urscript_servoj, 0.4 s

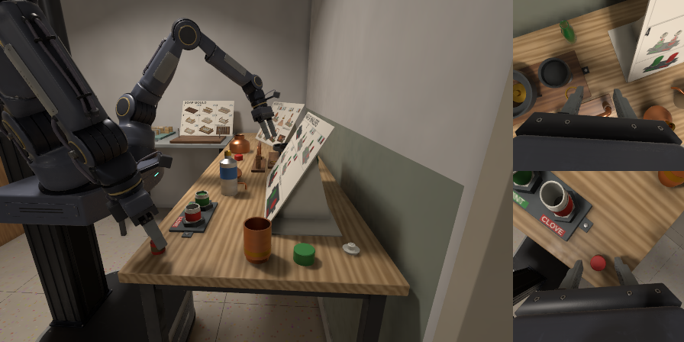R joints 32 21 1 133 -1 10 106, 333 -290 41, 23 21 -95, 68 -74 0, 56. L joints -20 42 -56 87 47 48 104, 576 322 159, 37 -17 -91, -42 -91 0, 53. Torso joints 456. Base. Camera 581 -746 337, -6 95 -30, 100 6 0
servoj([0.5548, 0.3687, 0.0219, 2.3284, -0.0234, 0.1781, 1.8458]) # right
rq_move(125) # right
servoj([-0.3512, 0.7337, -0.9799, 1.5258, 0.8146, 0.8454, 1.8164]) # left
rq_move(132) # left
set_torso([0.456])
set_base([0.000, 0.000, 0.0000])

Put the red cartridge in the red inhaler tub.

servoj([0.5533, 0.4017, 0.0183, 2.3249, -0.0235, 0.1472, 1.8428]) # right
rq_move(210) # right
set_base([0.000, 0.000, 0.0003])
